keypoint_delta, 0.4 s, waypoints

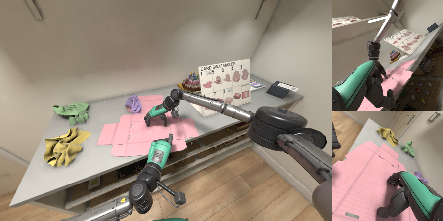R -45 472 418, -1 100 2, -100 -1 2, 78, tips 15 0 124, 21 93 125, 4 93 125, -12 94 122, -27 95 107. L 17 448 264, 20 74 64, -24 67 -70, 29, tips 16 -17 107, 16 -78 107, 6 -44 74, -10 -40 66, -21 -39 60. Base. Head -6 33. Camera 488, 1 66 75, 100 -1 0

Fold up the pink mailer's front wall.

R500501500495500500504500500t500500500i500501499m500501500r500500500l500500500 L500517500499503497502496503t500500500i500500500m500500500r500500500l500500500 B500500500 E501500
